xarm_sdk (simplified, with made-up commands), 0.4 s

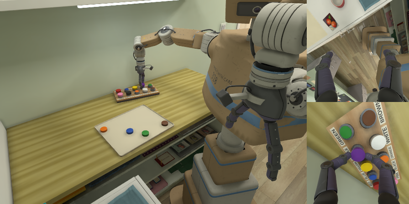R 349 -648 61, 0 0 -100, 35 94 0, 32, tips 0 -24 146, 0 25 146. L 225 341 370, 0 0 -100, 0 -100 0, 126, tips 0 75 146, 0 -74 147. Base. Camera 465 595 661, -13 -84 -52, -98 17 -3
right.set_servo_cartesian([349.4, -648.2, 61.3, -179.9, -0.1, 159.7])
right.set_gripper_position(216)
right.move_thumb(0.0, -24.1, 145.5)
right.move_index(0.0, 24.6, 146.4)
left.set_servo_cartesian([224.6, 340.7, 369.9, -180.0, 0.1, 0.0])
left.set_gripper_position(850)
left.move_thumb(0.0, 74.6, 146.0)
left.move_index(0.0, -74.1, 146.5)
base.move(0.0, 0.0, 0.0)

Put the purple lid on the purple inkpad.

right.set_servo_cartesian([348.3, -648.6, 50.6, -179.9, -0.1, 159.7])
right.set_gripper_position(130)
right.move_thumb(0.0, -25.2, 145.6)
right.move_index(0.0, 25.7, 146.4)
left.set_servo_cartesian([224.5, 340.5, 370.0, -180.1, 0.1, 0.0])
